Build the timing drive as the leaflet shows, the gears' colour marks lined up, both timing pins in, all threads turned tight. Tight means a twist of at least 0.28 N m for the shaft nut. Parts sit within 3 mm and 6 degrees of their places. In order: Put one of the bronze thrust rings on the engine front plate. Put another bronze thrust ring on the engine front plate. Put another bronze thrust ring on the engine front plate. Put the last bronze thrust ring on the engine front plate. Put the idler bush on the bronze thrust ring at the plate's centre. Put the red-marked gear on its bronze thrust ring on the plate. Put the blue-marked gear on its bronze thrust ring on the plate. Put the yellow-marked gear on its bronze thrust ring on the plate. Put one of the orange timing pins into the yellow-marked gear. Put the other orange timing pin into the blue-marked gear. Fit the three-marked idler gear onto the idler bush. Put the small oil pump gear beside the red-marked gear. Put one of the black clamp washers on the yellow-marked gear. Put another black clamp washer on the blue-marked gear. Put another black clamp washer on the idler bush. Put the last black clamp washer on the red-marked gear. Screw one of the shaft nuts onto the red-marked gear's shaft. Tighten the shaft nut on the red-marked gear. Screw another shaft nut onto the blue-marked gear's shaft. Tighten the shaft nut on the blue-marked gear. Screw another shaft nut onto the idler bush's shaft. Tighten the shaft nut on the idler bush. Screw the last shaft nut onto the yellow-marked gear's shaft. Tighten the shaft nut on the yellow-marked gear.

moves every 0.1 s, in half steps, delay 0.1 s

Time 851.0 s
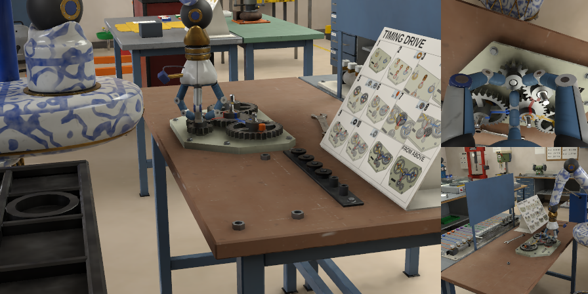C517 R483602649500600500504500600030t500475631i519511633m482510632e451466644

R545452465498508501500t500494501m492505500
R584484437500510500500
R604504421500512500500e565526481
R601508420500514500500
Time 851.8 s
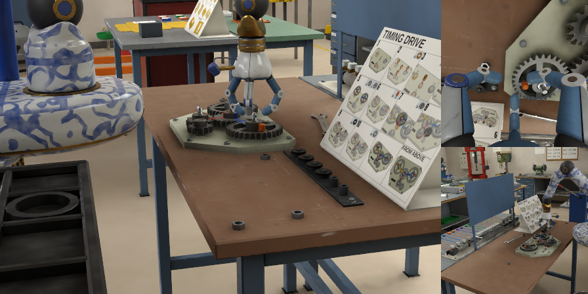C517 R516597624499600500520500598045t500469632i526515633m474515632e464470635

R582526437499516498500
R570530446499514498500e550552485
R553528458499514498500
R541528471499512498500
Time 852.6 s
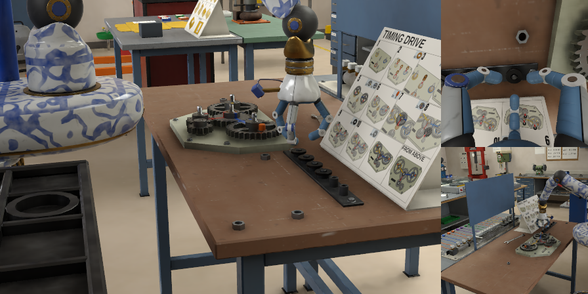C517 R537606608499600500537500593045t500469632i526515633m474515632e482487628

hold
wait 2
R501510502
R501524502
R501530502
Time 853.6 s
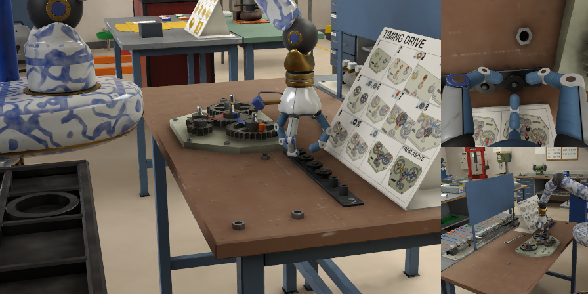C517 R537613608500600500538500592042t500470633i524514633m475515633e485492627

Ri495498500m505497500
Rt500504500i495498500m505497500
Rt500499500i499500500m505497500
Rt500501498i497498497m503498497
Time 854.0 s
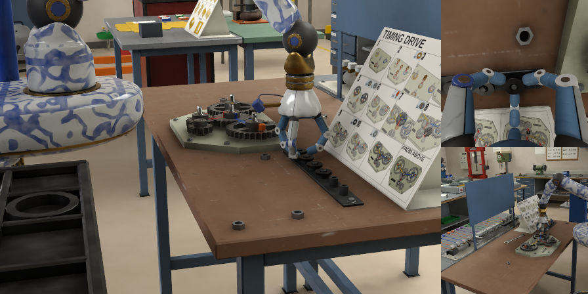C517 R538614608500600500538500592031t500475633i520512633m480512633e485492627

Rt500504497i493496495m506496495
hold
Ri494496497
R499498498m504498498
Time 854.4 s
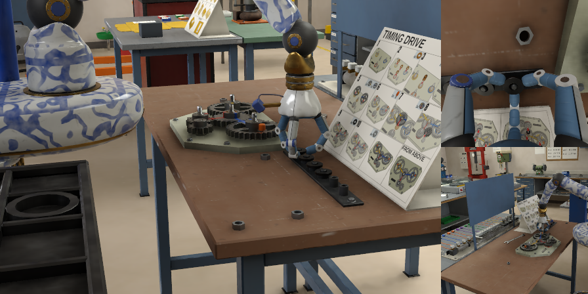C517 R538614608500600500538500592029t500475632i519511632m482510632e485492627

R499486498
R498470501i495496497
R495450510500498500500
R490436525500496500500
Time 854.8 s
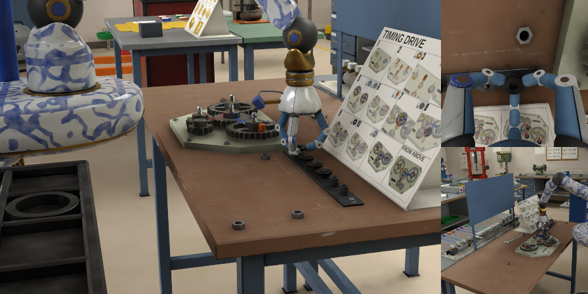C517 R538611608500600500538500592029t500475632i519511632m482511632e484490627

R476436559500496500500e454454537
R464446596500496500500t500505498i493495496m505496497e445456555
R458454615500494500500t500506497i492494495m506495496e440460559
R457458613501494502500m507495496e442466552
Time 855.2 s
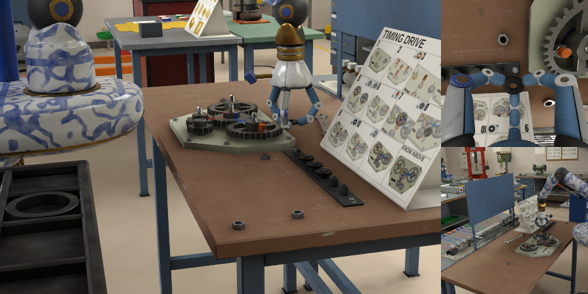C517 R533599620501600500535500594029t500475632i519511632m482511632e475480634

R456464611501494502500m507496496e443476550
R458472615501494502500
R455484618501492502500t500505497i494495496m505497497
R456494615500492500500t500504498i496496497m504498498
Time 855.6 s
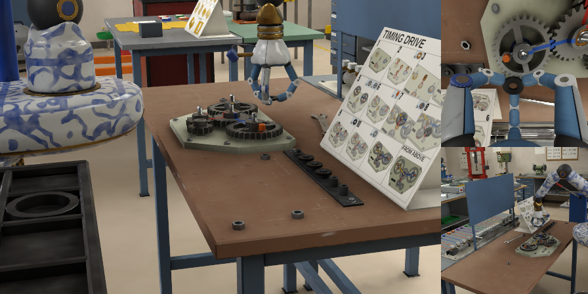C517 R524591644500600500531500595029t500475632i519510632m482510632e462475645

R455500618500492500500
R455500618501494502500e460512550
R458500615501494502500m503497498e462514549
R458502610500494500500e465516544
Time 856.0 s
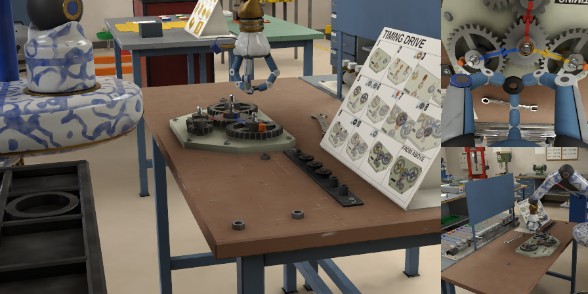C517 R514590669500600500526500597029t500475632i519510632m482511632e454475655

R462510596502494499500e473520537
R469516581502494499500
R477524561502494499500
R482526546500494500500
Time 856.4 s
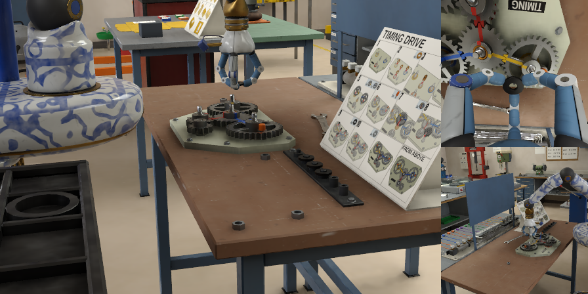C517 R506592689500600500522500598029t500475632i519510632m482510632e447479663

R489522529501494502500t500505498i495495497
R493514517
R498506507502498499500
R499500503
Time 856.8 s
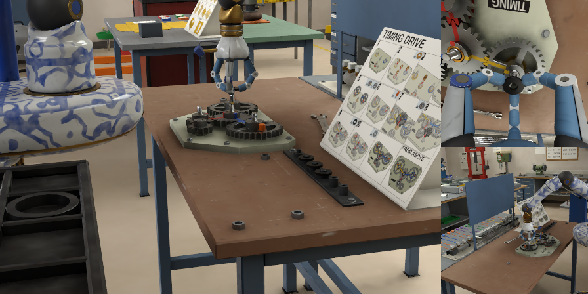C517 R503597696499600499518501598029t500475632i519510632m482510632e447484667

hold
hold
hold
R500502500
R500506500
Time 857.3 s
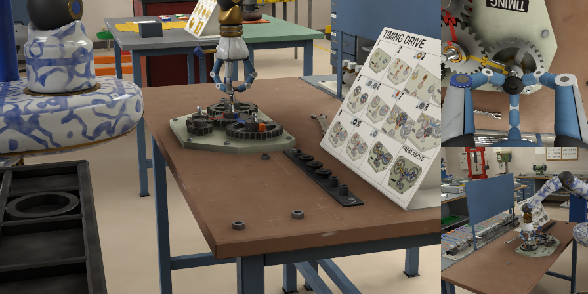C517 R503597697500600500518500598029t500475632i519510632m482510632e447483667

R500510500
R500512500
R499512498
R499510498
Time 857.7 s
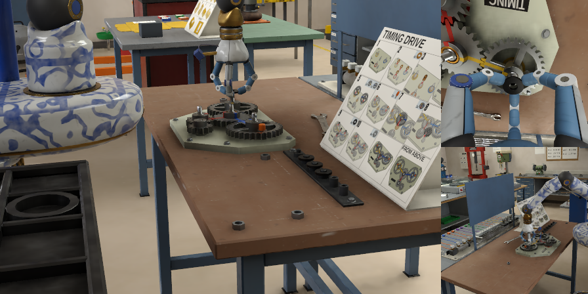C517 R503599697500600500518500598029t500475632i519510632m482510632e448485667

R501510497
R502510499t500505497m502497499
R500510500
R500510500
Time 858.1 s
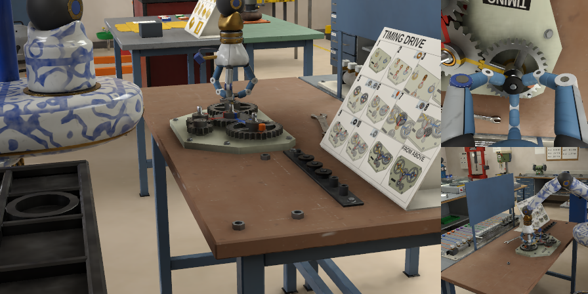C517 R503602697500600500518500598029t500475632i519510632m482510632e449486668

R500508500
hold
hold
hold
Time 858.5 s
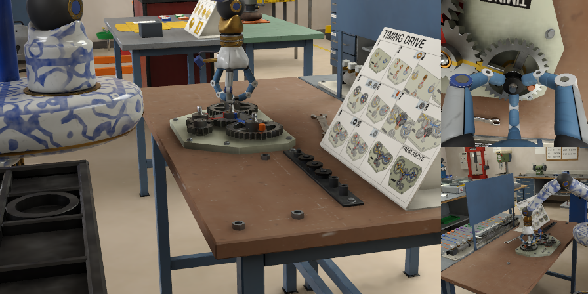C517 R503603697500600500518500598029t500475632i519510632m481510632e449487668

Rt500503499i497498499m502499499
Rt500500501i499500500m501500500
R500496500t500499500i501500500m499500500
R500492500t500498500i502500500m498501500
R499480498t500498499i502501500m498501500
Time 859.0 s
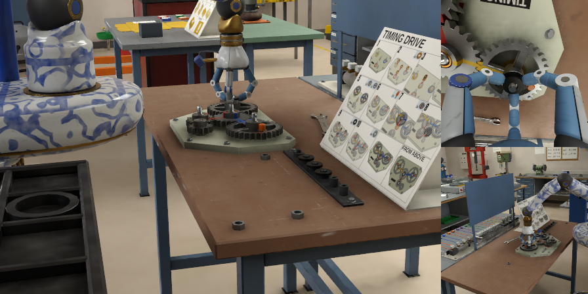C517 R503603697500600500518500598032t500474633i520511633m481510633e449487668

R499468498t500501499i499499499m500500499
R501456496500502500500t500496500i504503500m495503500
R507452483500504500500t500497500i505504500m494504500e487474488
R529468426500504500500e508468469
